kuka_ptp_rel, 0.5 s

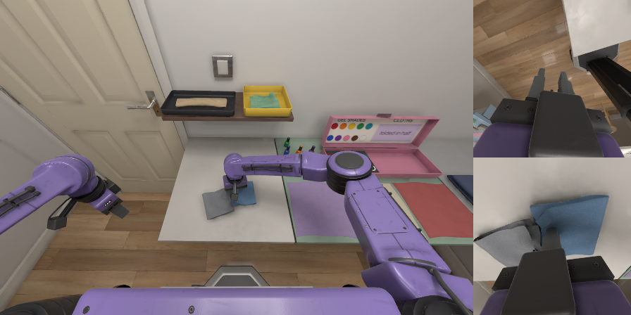R joints 84 13 70 84 -71 -82 86, 474 5 18, 0 -1 -100, 18 -98 1, 0. L joints 95 104 87 137 -54 -112 40, 326 379 183, 0 1 -100, -50 -87 0, 30. Torso joints 752. Base. Head 0 50. Camera 127 0 683, 64 0 -77, 0 -100 0

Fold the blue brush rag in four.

R: PTP_REL {A1 2.06, A2 0.51, A3 0.26, A4 1.53, A5 1.92, A6 -1.11, A7 0.77}
L: PTP_REL {A1 0.01, A2 0.08, A3 0.02, A4 0.08, A5 0.01, A6 -0.01, A7 0.00}
